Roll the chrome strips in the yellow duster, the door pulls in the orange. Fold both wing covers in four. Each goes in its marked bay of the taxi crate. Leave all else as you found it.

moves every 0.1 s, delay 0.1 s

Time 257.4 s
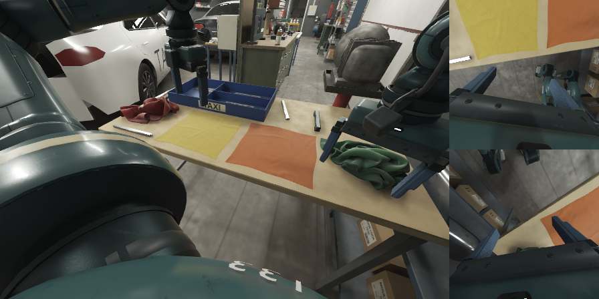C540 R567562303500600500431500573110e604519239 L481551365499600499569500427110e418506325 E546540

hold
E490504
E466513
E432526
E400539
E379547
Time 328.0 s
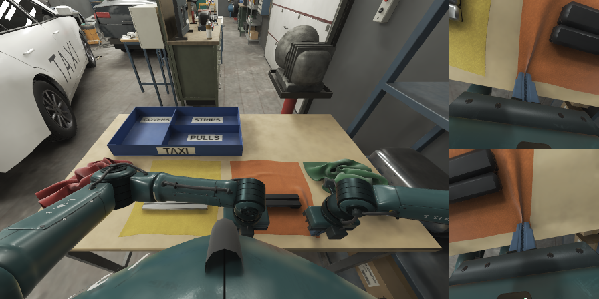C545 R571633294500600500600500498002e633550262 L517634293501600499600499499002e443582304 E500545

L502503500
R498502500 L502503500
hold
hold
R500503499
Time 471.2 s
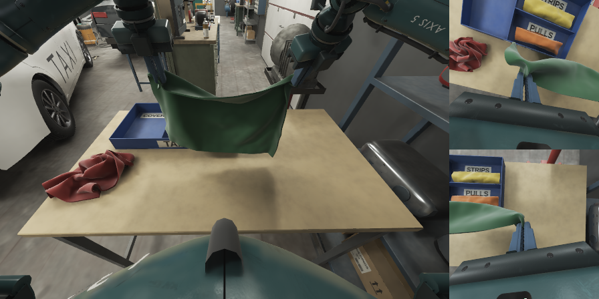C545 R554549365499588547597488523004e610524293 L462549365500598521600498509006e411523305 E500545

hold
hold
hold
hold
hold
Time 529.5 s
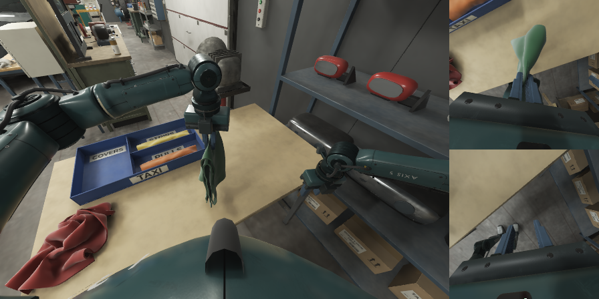C545 R580634327500600509600499507040e628552271 L494590341500600500599500489008e425545313 E500545

B502510485
B502510485
B502510486
B501509486
B501508487
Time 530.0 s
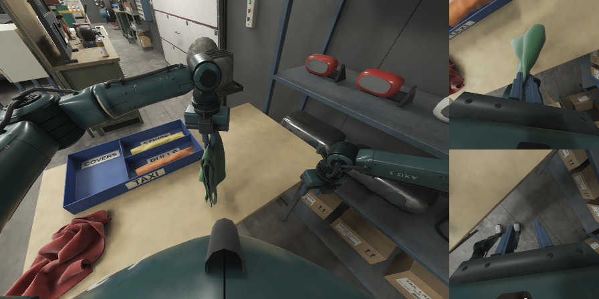C545 R580634327500600509600499507040e629552271 L494590341500600500599500489008e425545313 E500545

B502508488
B502508489
B501507489
B501506490
B501505492
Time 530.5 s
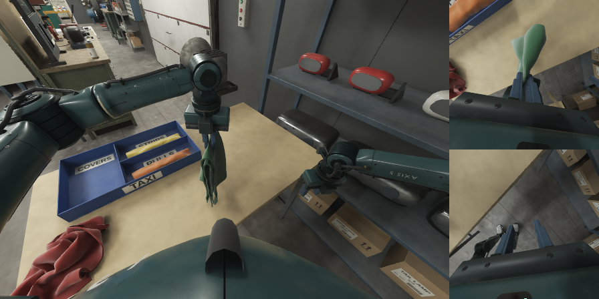C545 R580634327500600509600499507040e629552272 L494590341500600500599500489008e425545312 E500545

B501505494
B500504495
B500503496
hold
hold
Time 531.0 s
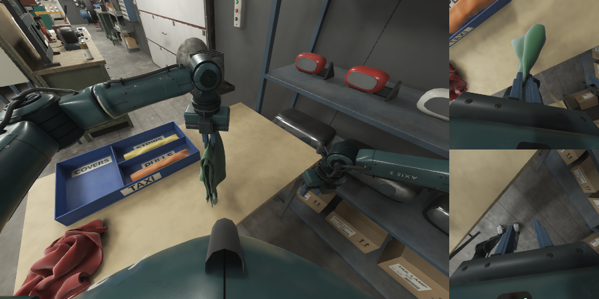C545 R580634327500600509600499507040e628552271 L494590341500600500599500489008e425545313 E500545

hold
hold
hold
hold
hold
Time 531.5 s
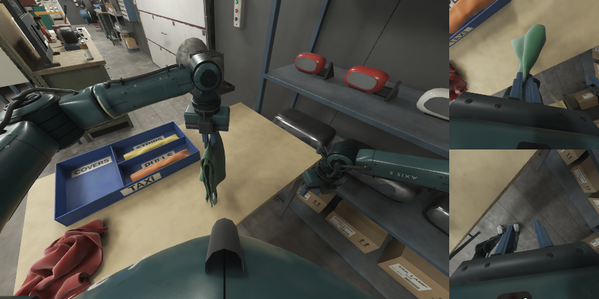C545 R580634327500600509600499507040e628552271 L494590341500600500599500489008e425545313 E500545

hold
hold
hold
hold
hold
hold
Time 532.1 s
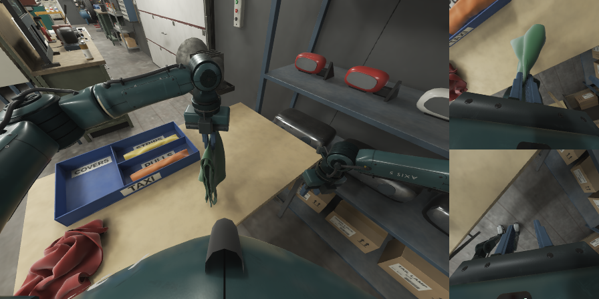C545 R580634327500600509600499507040e628552271 L494590341500600500599500489008e425545313 E500545

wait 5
E505500
E526500
E558500
E592500
E616500
E625500
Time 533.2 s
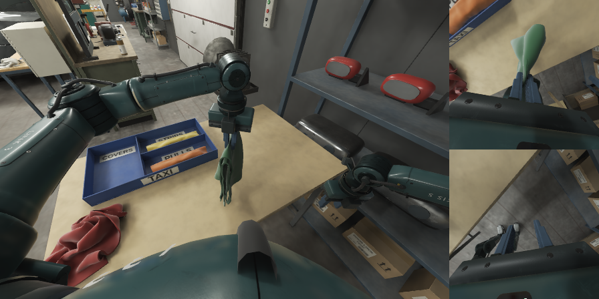C545 R601634304502600509598499482040e634552238 L522590339500600500593500464008e448545330 E515545

E616500
E591500
E555500
hold
hold
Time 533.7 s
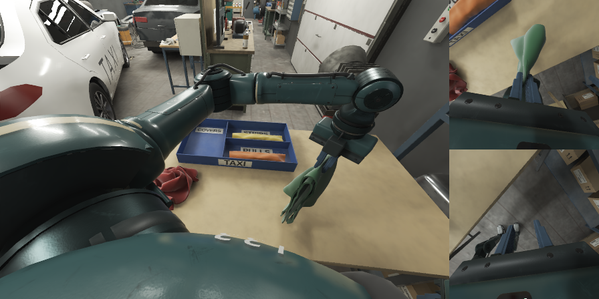C545 R624634249506600506578499437040e621552175 L571590317500600500565500424008e501545344 E543545

hold
hold
hold
hold
L496499505501502500500
L491498511501504500500
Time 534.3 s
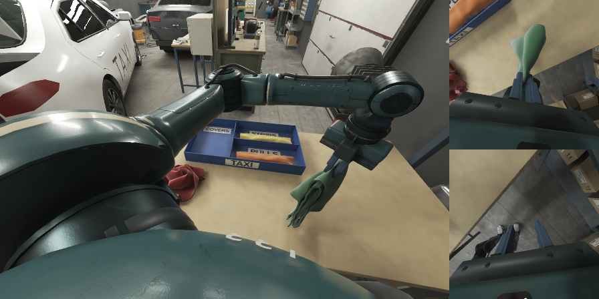C545 R624634245506600506576499435040e619552171 L573590315500600500562500421008e505545344 E545545

L484496519502505500500
L479495525502507501500
L475495531503509501500
L472495534504510501500
L471494536504510501500
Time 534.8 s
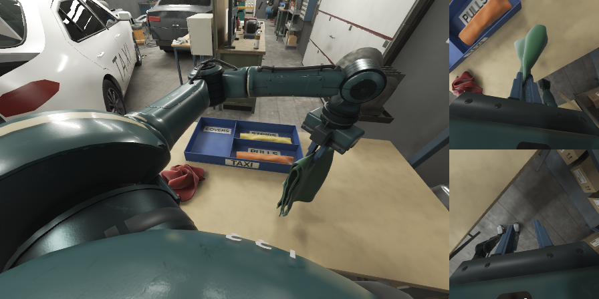C545 R624634245506600506576499435040e619552171 L562588330500600505550505414008e491544350 E545545

L471493536504511501500
L471493536504511501500e465492508
L471494536504510501500
L471494536504510501500
L471494536504511501500
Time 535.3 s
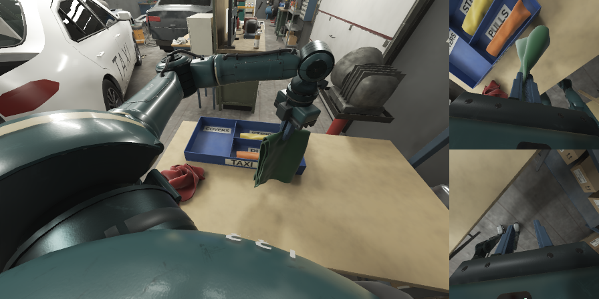C545 R624633245506600506576499435040e619552171 L546584350500599512533511406008e473541354 E545545

L472494536504511501500
L473494536504510501500
L473495537504510500500
L473496538504510500500
L473497538505509501500e474496496
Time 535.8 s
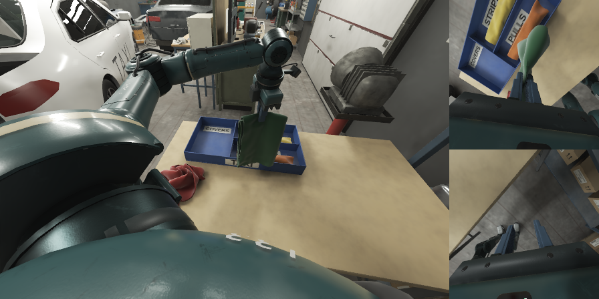C545 R624633245506600506576499435040e619552171 L532581370503598519514518403008e457540354 E545545

L474497539507508501500
L475497539509506501500
L475498540510505501500
L476498541510505501500
L476499542510504501500
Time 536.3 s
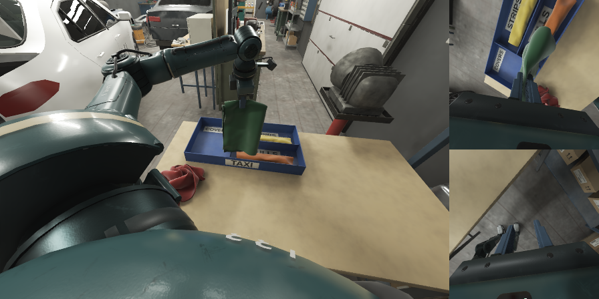C545 R624634245506600506576499435040e619552171 L519581391505594533503532405008e446540351 E545545

L477499541511504501500
L478499541511505501500
L478499542511505501500
L478499542510504500500
L478500542510504500500e491499497
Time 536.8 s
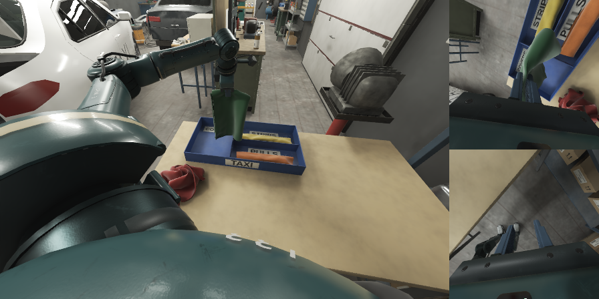C545 R624634245506600506576499435040e619552171 L508580412507588548495548412008e440541350 E545545

L478500542511504501500
L480500542511504501500
L482501543511505501500
L485501544513504500500
L489502546514503499500
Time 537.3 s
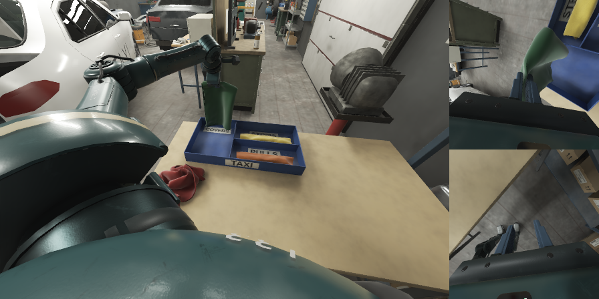C545 R624634245506600506576499435040e619552171 L497581438511576564488565425008e439543349 E545545

L495504546514502498500
L500506546515500498500
L505508546517500497500
L507511543517500497500
L507516532512500498500
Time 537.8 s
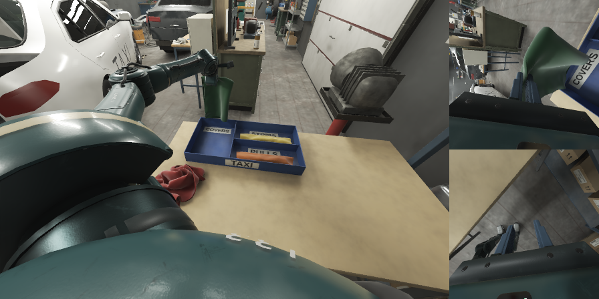C545 R624634245506600506576499435040e619552171 L497585462515555582490583445008e451548352 E545545

L505521520507500499500
L503521509
L502517502
L502509500
L501503500501499499500
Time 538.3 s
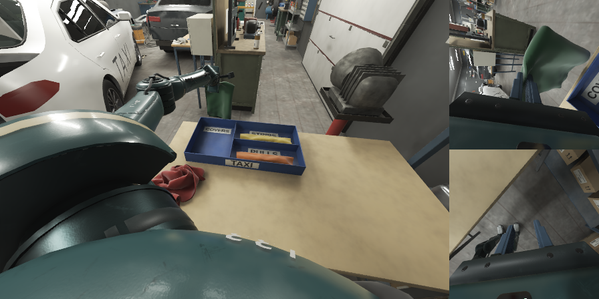C545 R624634245506600506576499435040e619552171 L498594467515550585490586451008e460553353 E545545

hold
hold
hold
hold
hold
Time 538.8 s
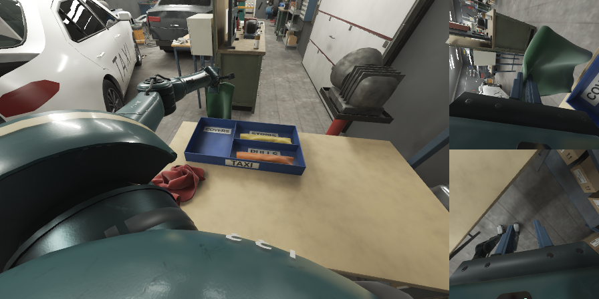C545 R624634245506600506576499435040e619552171 L498594467515550585491587451008e460554353 E545545

hold
hold
hold
hold
hold
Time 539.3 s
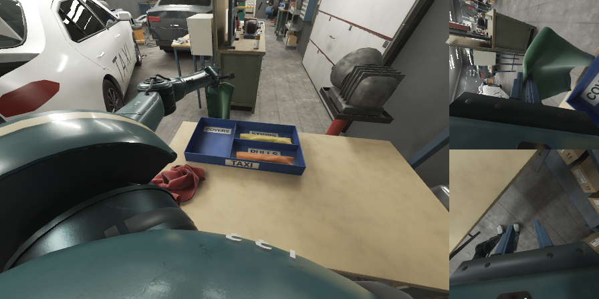C545 R624634245506600506576499435040e619552171 L498594467515550585491587451008e460554353 E545545

hold
hold
hold
hold
hold
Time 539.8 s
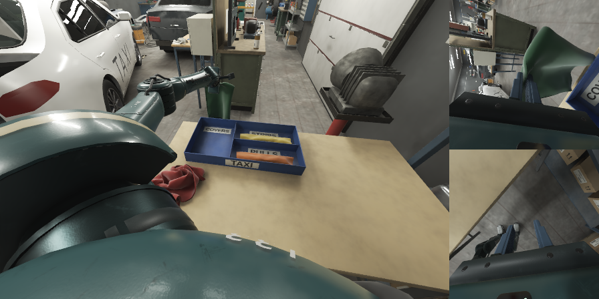C545 R624634245506600506576499435040e619552171 L498594467515550585491587451008e460554353 E545545

hold
hold
hold
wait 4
L500503499500500500500
L500506498499500500500
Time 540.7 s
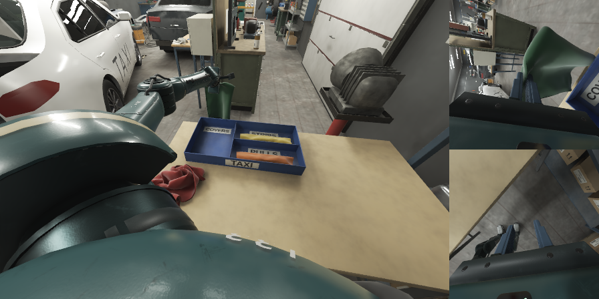C545 R624634245506600506576499435040e619552171 L498595467515550585491587451008e460554353 E545545

L499511496498500500500
L499514494498500500500e495500499
L498515490498500500500
L498515486497500500500
L498515483497500501500
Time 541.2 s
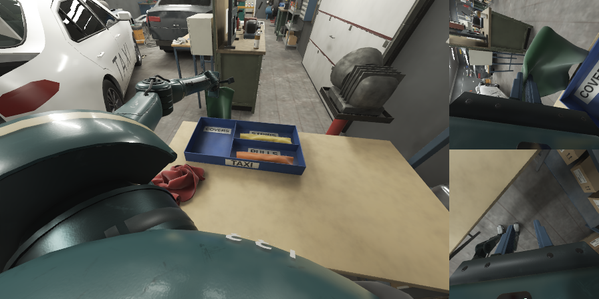C545 R624634245506600506576499435040e619552171 L498600464515553584491585448008e458554353 E545545

L498514482497500501500
L497514482497500500500
L497514482497500500500
L497514482
L498513482497500500500
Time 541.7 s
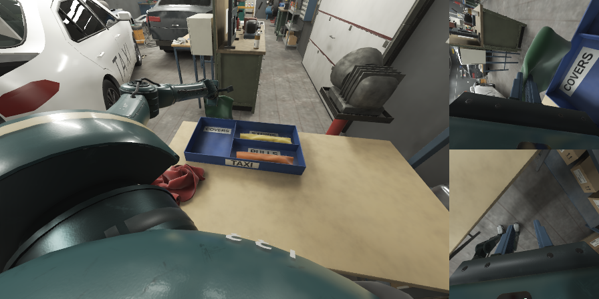C545 R624634245506600506576499435040e619552171 L496608455514558581490582443008e449555351 E545545

L497514482497500500500
L498513482497500501500
L497514482496500501500
L497513482496500500500
L496514481496500501500
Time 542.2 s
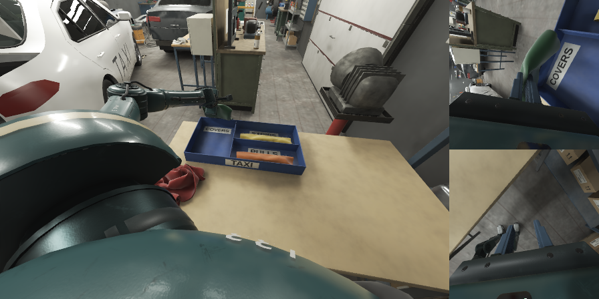C545 R624634245506600506576499435040e619552171 L494616444513562577490578439008e441555348 E545545

L498513481496501501500
L498513481496500501500
L497513481496500500500
L497512481496500500500
L497513481496500501500
